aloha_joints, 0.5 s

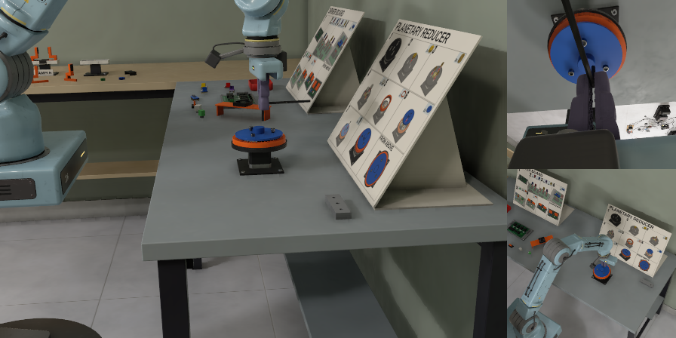R joints 12 35 -3 95 -13 58 -37, 582 -128 129, 1 0 -100, 10 -100 0, 3. Torso joints 416. Camera 469 -1267 349, 8 95 -29, 100 -9 -2
[0.204, 0.607, -0.053, 1.660, -0.231, 1.017, -0.644, 0.05, 0.416]

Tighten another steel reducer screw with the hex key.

[0.384, 0.632, 0.237, 1.631, -0.457, 1.044, -1.579, 0.00, 0.416]
